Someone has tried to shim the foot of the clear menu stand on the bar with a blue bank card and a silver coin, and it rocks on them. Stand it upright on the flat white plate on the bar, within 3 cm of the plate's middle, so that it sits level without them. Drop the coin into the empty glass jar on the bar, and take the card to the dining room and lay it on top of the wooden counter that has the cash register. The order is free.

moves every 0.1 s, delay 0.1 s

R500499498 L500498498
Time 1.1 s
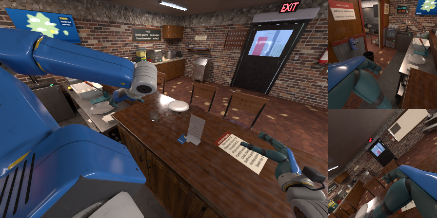C533 R585579318458508591591505541096t515488623i521606624m504606625e584627199 L461560358501577564600493507096t515512623i521394624m504394625e412503302 E542533

B500502499
B499509497
B498518493
B497528490
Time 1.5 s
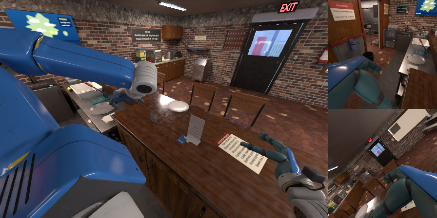C533 R585580319458508591591505541096t515488623i521606624m504606625e583627200 L461560358501577564600494507096t515512623i521394624m504394625e411503302 E542533

B497537487
B496545484
B495551481
B495557478
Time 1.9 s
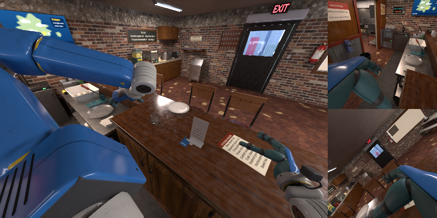C533 R584580319458508591591505541096t515488623i521606624m504606625e581627202 L460560359500577564600494507096t515512623i521394624m504394625e409503304 E542533

L496500501 B495562477
B494566476
B494568474
B494571473
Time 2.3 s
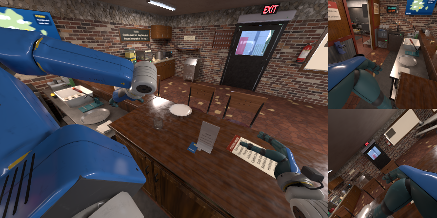C533 R585579319458508591591505541096t515488623i521606624m504606625e586627199 L461560358501577564600493507096t515512623i521394624m504394625e414503299 E542533

R498498500 B494570474
B494570474
B494568475
B494564477
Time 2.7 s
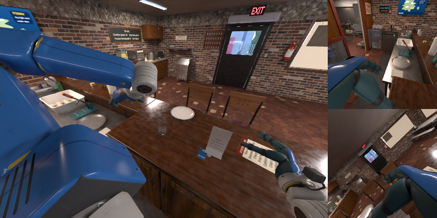C533 R585579318458509591591505541096t515488623i521606624m504606625e587626198 L461560358501577564600493507096t515512623i521394624m504394625e415503299 E542533

B495560478
B496554480
B496548482
B496540485
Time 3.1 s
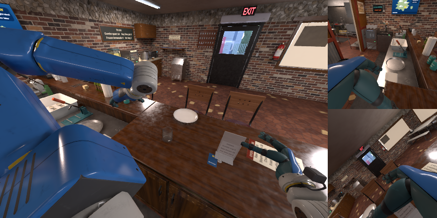C533 R586579318459509591591505541096t515488623i521606624m504606625e588626197 L461560357501577564600493507096t515512623i521394624m504394625e415503299 E542533

B497531488
B497523491
B498514495
hold
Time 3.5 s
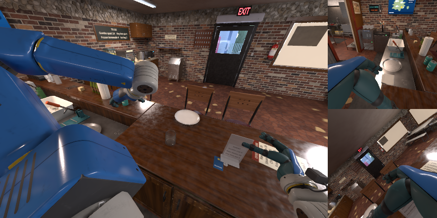C533 R586579317459509591591505541096t515488623i521606624m504606625e586626196 L462560357501577563600493507096t515512623i521394624m504394625e414503301 E542533

hold
hold
hold
hold
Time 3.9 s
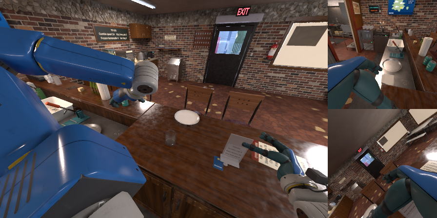C533 R586579318459508591591505541096t515488623i521606624m504606625e584626198 L461560357501577564600493507096t515512623i521394624m504394625e413503302 E542533

hold
L496500501
E490500
E465499
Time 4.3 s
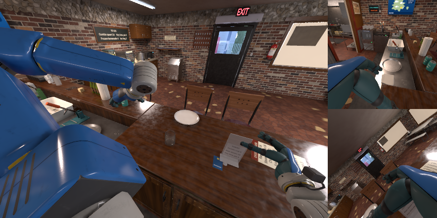C533 R585579318458508591591505541096t515488623i521606624m504606625e584626199 L461560358501577564600493507096t515512623i521394624m504394625e412503302 E542533

E431498
E400496
E382496
E381496
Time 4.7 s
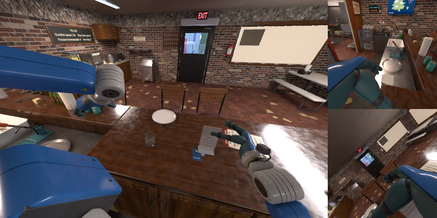C532 R555580339434509575575505566096t515488623i521606624m504606625e588627225 L425560341482577561593493535096t515512623i521394624m504394625e394503273 E525532

E397496
E429497
hold
hold
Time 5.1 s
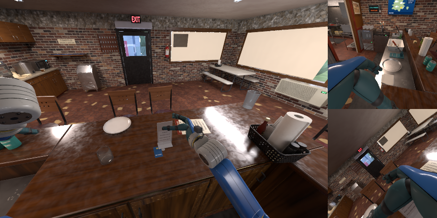C532 R505580352410509542542505590096t515488623i521606624m504606625e581627260 L385561301459577549571493570096t515512623i521394624m504394625e384504227 E502531

hold
hold
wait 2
R505500499499502499500 L502501504500502499500t500498501i500502501m500502500
R510502499497505497500 L503504510501505497500t500489501i500512501m500512500
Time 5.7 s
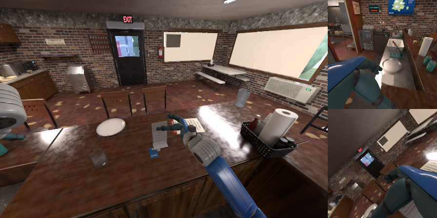C531 R501580352408509539540505592096t515488623i521606624m504606625e580627263 L382561297458577548569493572096t515512623i521394624m504394625e384504223 E500531

R515505499494509495500 L504509520502509494500
R519508499492511493500 L505513527502513491500t500487500i500512500m500512500
R522510499490513492500 L505516532502515490500t500488500i500510500m500512500
R523509500489514491500 L506515534503516490500t500487500i500512500m500512500
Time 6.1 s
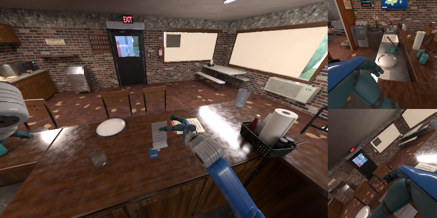C531 R505582352412515546547508588096t515488623i521606624m504606625e579628262 L384564303466579552574488566082t515502624i521406626m504404625e380508226 E500531

R523509500489515491500 L507515534503516490500t500493500i500511500m500512500
R524510500490515491500e497495511 L509515534503516490500t500495500i500504500m500505500
R524511500490515491500 L512516536504517491500t500496500i500503500m500504500
R525510500489515490500 L515516538505519493500t500493500i500504500
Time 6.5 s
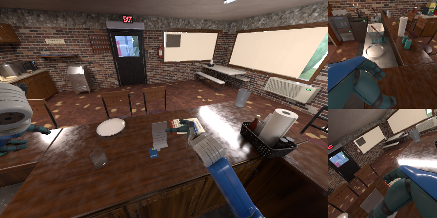C531 R515587353425532558564514575096t515488623i521606624m504606625e577627265 L387571318490580559584475548056t515490624i521419625m504418625e375515231 E500531

R524510501489515491500 L517516538505519494500t500497500i500502500
R523510501489515491500 L519514538505519494500t500493499i500505499m500503499
R523511501489515491500 L521514537504518494500t500501500i500499500m500501500
R523510501489514491500e498491517 L522513535504518495500m500499500
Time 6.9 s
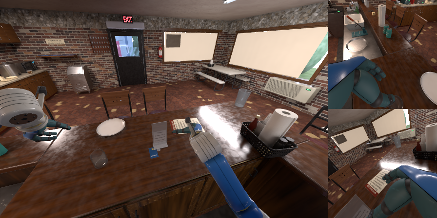C531 R526593354446552566582514556096t515488623i521606624m504606625e575625270 L394578335517576563591463521047t515484624i521422625m504421625e369528239 E500531

R524510501489514491500e500490517 L525513533505518497500m500499500
R524510502489515491500 L527512532506519499500m500499500
R524510502490515491500e482499508 L530511531507519500500
R524510502490515491500e456511496 L531510531507519499500
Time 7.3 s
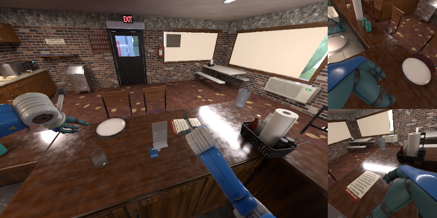C532 R535597354464566566591511539096t515488623i521606624m504606625e575621276 L403583347534572561591458499049t515485624i521421626m504421625e366546249 E500531

R522510501490514491500e445514490 L532511528506518499500
R519510500490512492500e452508492 L532511527506518499500
R514507500493509494500e470503496 L534510525507518501500
R510505500496506496500e483501499 L536509523507518502500
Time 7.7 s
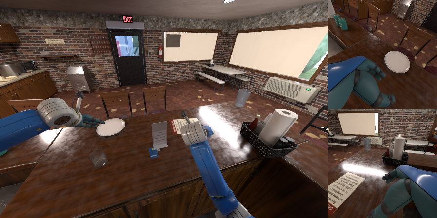C532 R545603355487579560599503517096t515488623i521606624m504606625e557625274 L418589361552566554586459469049t515485624i521421626m504421625e368558259 E500531

R507502500498504497500e492500500 L539508522508519503500
L540508520508518503500
R503498499500500500500 L541508518508518503500
L542508516508518503500
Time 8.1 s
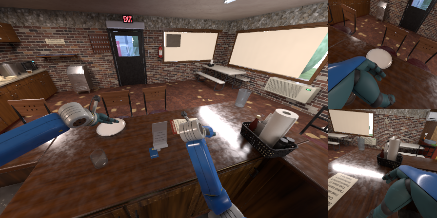C532 R548605355494582557599500510096t515488623i521606624m504606625e553625274 L433593370562563546576466444049t515485624i521421626m504421625e372567268 E500531

R501499498 L542506514508517503500
L543506513508517504500
L543506511509517505500
L543506509509517505500
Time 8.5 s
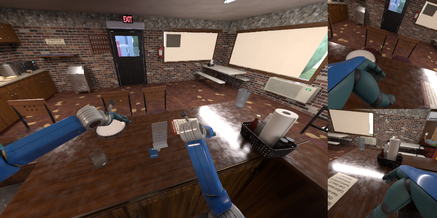C532 R548605355494582557599500511096t515488623i521606624m504606625e553626274 L449597376570562536561476425049t515485624i521421626m504421625e378574276 E500531

L543505507509516505500
L543504506509516505500
L542504505509516504500
L537504504508514504500
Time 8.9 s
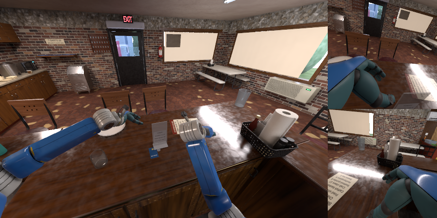C532 R548605355494582557599500511096t515488623i521606624m504606625e553626273 L466600379573563527543490410049t515485624i521421626m504421625e385579284 E500531

L528502503506510503500
L519501501504506502500
L509499500502503501500
L504499498
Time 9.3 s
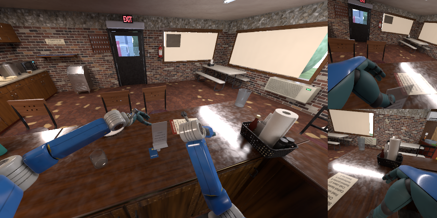C532 R547605355494582557599500511096t515488623i521606624m504606625e552626273 L478601381574564522529499404049t515485624i521421626m504421625e390581288 E500531

L501498498
hold
hold
hold
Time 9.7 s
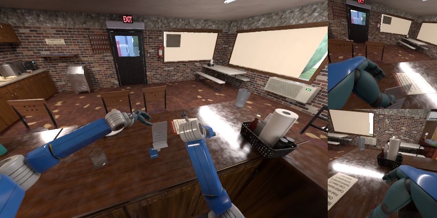C532 R547605355494582557599500511096t515488623i521606624m504606625e553626274 L479601381574564521528500404049t515485624i521421626m504421625e390581289 E500531

hold
R503497499 L502497498
R503497498
hold
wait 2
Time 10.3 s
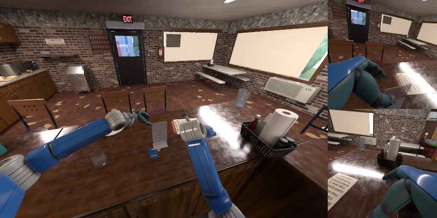C532 R548604355494582557599500511096t515488623i521606624m504606625e553625274 L479601381574564521528500404049t515485624i521421626m504421625e390581289 E500531

L506503501t500495500i500505500m500505500
L511509503500501500500
L519517507t500495500i500505500m500505500
L524522510t500496500i500505500m500505500
L527525511500501500500t500496500m500504500
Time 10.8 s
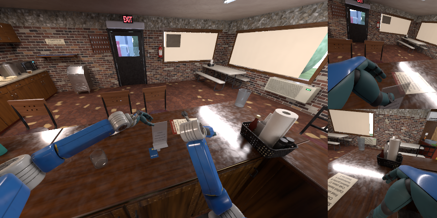C532 R548604355494582557599500511096t515488623i521606624m504606625e553625274 L481604382574564521527500404042t515482624i521425626m504425625e394583291 E500531

L525523511t499500500i500501500m499500500
L520518508t500493499i500505499m500502500
L514512504t500498500i500501500m500501500
L507504501t501494499i500504499m500502499
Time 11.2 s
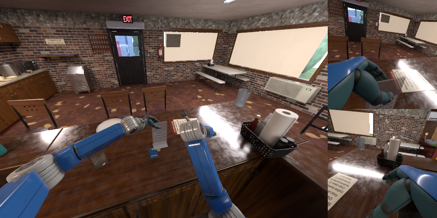C532 R548605355494582557599500511096t515488623i521606624m504606625e553625273 L492615387574564520526500403035t515478624i521429625m504428625e402589295 E500531

Lt500501500i500499500m500501500
Li500499500
hold
hold
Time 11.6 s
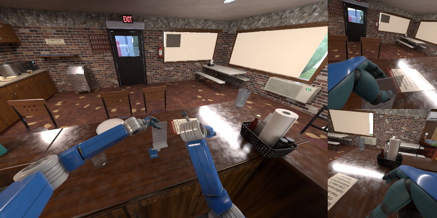C532 R548604355494582557599500511096t515488623i521606624m504606625e553625274 L493616388574564520526500403030t515475624i521431625m504430625e404590295 E500531

Lt500496500i500504500m500505500
L501499499
Li500504500m500505500
Lt500497500i500504500m500505500
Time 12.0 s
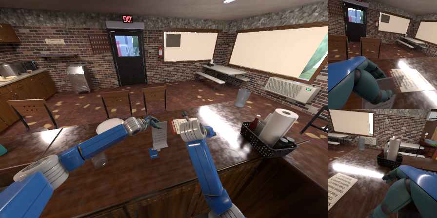C532 R548604355494582557599500511096t515488623i521606624m504606625e553625274 L493616388574564520526500403024t515473624i521434625m504434625e404590295 E500531

Lt500497500i500504500m500505500
Li500504500m500505500
Lt500497500i500504500m500505500
Lt500497500i500504500m500505500
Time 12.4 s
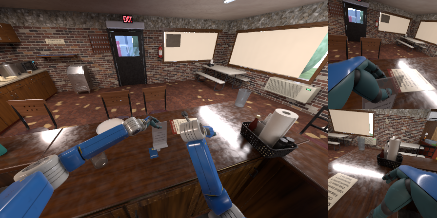C532 R548604355494582557599500511096t515488623i521606624m504606625e553625274 L493616388574564520526500403017t515470624i521438625m504439625e404590295 E500531

Lt500497500i500505500m500505500
Lt500497500i500505500m500505500
Lt499497500i500505500m500505500
Lt499497500i500505500m500505500
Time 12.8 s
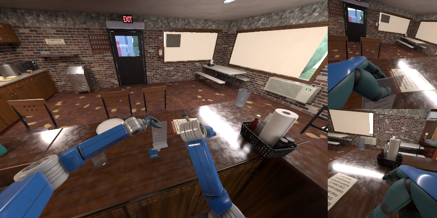C532 R548604355494582557599500511096t515488623i521606624m504606625e553625274 L493616388574564520526500403007t516467624i521443625m504446625e404590295 E500531

Lt500501500i500505500
Lt500498499i500502499m500501499
Lt501493498i500503498m500502498
Lt501488497i499505497m500502498
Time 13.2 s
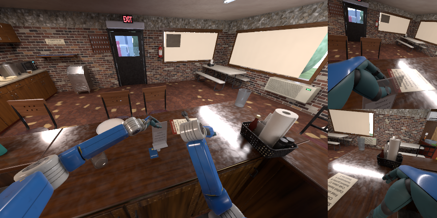C532 R548604355494582557599500511096t515488623i521606624m504606625e553625274 L493616388574564520526500403002t515466624i521448625m504449625e404590295 E500531

hold
Li499506498m501503499
Lm501504499
hold
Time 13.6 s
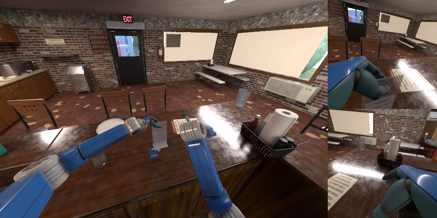C532 R548604355494582557599500511096t515488623i521606624m504606625e553625274 L493616388574564520526500403000t515463624i520448625m504448625e404590295 E500531

Li500507497m500505498
L500497499
L500489499
L500480499
L498469500
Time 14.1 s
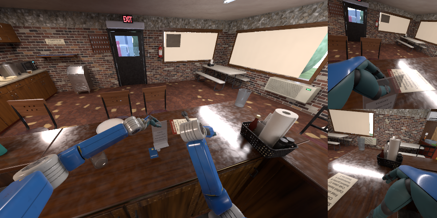C532 R548604355494582557599500511096t515488623i521606624m504606625e553625273 L493614388574564520526500403000t515463624i521449624m504449625e404589295 E500531

L493464501
L481466506500495500500
L469477510500490500500
L459488514500487500500
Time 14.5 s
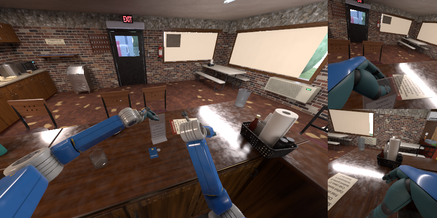C532 R548604355494582557599500511096t515488623i521606624m504606625e552625274 L488602390573564523530500405000t515463624i521449624m504449625e401583297 E500531

L453494517500485500500
L451498518500485500500
L452498518500485500500
L452499517500485501500
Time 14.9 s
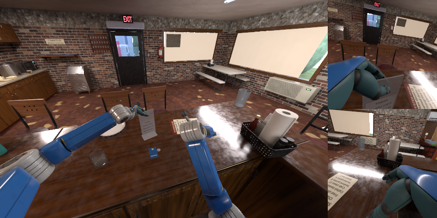C532 R548604355494582557599500511096t515488623i521606624m504606625e553625274 L470600398567564537548500412000t515463624i521449624m504449625e397581294 E500531

L453497517500485501500t500490497i500505498
L452497518501485500500
L453497518501485500500
L452498518500485500500
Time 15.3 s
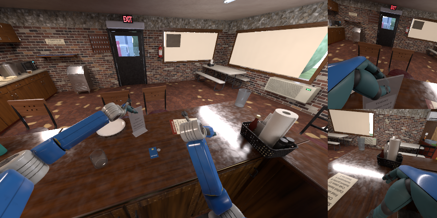C532 R548604355494582557599500511096t515488623i521606624m504606625e553625274 L450600406559564550565500424000t515463624i521448624m504449625e394580292 E500531

L453497518500485500500
L454497518500485501500
L454497518500485501500
L454497518500485500500
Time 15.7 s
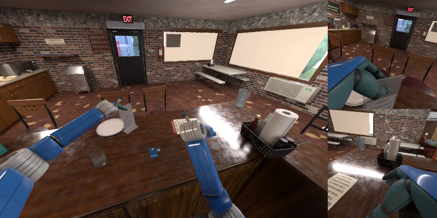C532 R548604355494582557599500511096t515488623i521606624m504606625e553625274 L430600414547564560579500439000t515463624i521448625m504449625e394579293 E500531

L454497517501485500500
L454497518501485500500
L454498518500485501500
L457500517500486501500
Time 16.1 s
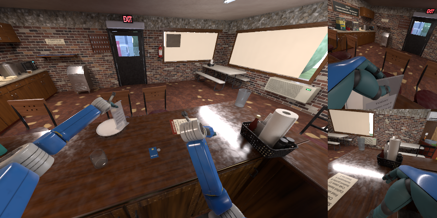C532 R548604355494582557599500511096t515488623i521606624m504606625e553625274 L411599423534564569590500456000t515463624i521448625m504449625e397576296 E500531

L459504516500488501500e519485518
L463508514500492500500e519483516
L466507512
L475508509
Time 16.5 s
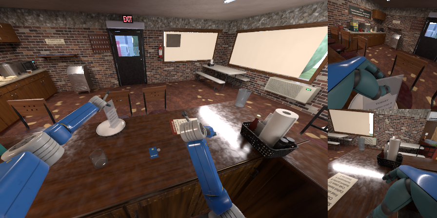C532 R548604355494582557599500511096t515488623i521606624m504606625e553625273 L394602430524564573595500469000t515463624i521448625m504449625e403571302 E500531

L483507505
L492503501
hold
hold
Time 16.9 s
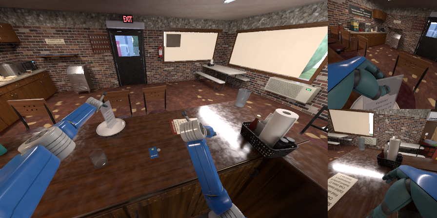C532 R548604355494582557599500511096t515488623i521606624m504606625e553625273 L387605433524564573595500469000t515463624i521448625m504449625e411569306 E500531

L502498497
hold
hold
hold
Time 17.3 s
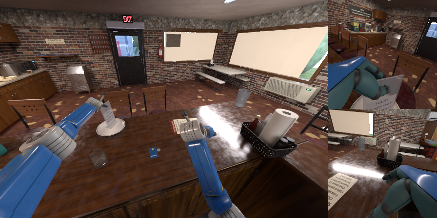C532 R548604355494582557599500511096t515488623i521606624m504606625e553625273 L387605433524564573595500469000t515463624i521448625m504449625e411569307 E500531

hold
hold
L503496495
hold
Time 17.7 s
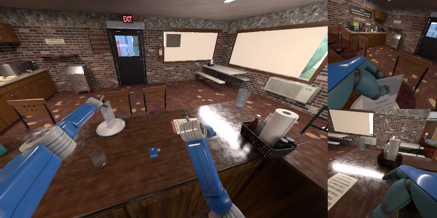C532 R548604355494582557599500511096t515488623i521606624m504606625e553625273 L387605433524564573595500469000t515463624i521448625m504449625e411569307 E500531

hold
hold
hold
hold
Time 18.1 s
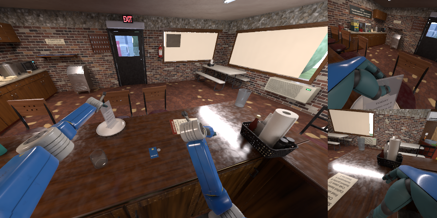C532 R548604355494582557599500511096t515488623i521606624m504606625e553625273 L387605432524564573595500469000t515463624i521448625m504449625e410569306 E500531

L501505497500500502500
L501512496499500504500
L501517496499500505500
L501516497499500504500
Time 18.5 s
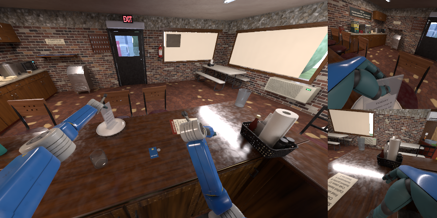C532 R548604355494582557599500511096t515488623i521606624m504606625e553625273 L387609432522566572595503469000t515463624i521448625m504449625e411570306 E500531

L502514497
L502509497
L502504496
hold
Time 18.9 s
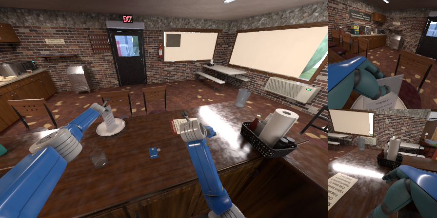C532 R548604355494582557599500511096t515488623i521606624m504606625e553625273 L387615432520567572595505469000t515463624i521448625m504449625e415572307 E500531

L501498496
hold
L502498497
Lt500495498i500502499m500503498
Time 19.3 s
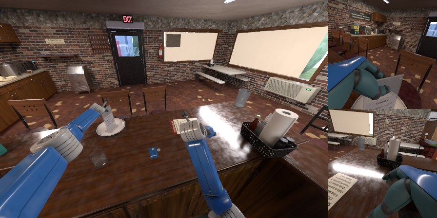C532 R548604355494582557599500511096t515488623i521606624m504606625e553625274 L386615432520567572595505469000t515463624i521448625m504449625e415572308 E500531

Lt501500500i500501500m500501500
Lt500502500i500498500m500498500
Lt500504500i500496500m500495500
Lt499510500i500487501m500486501
Li500488500m500487500
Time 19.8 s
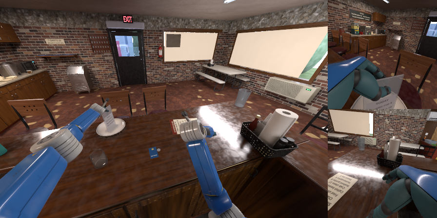C532 R548604355494582557599500511096t515488623i521606624m504606625e553625274 L387615432520567572595505469006t515466624i521446625m504446625e415572308 E500531

Lt500506500i500492500
Lt501500500
Lm500499500
Lt500498500
L501494494t500511500i500487500m500488500
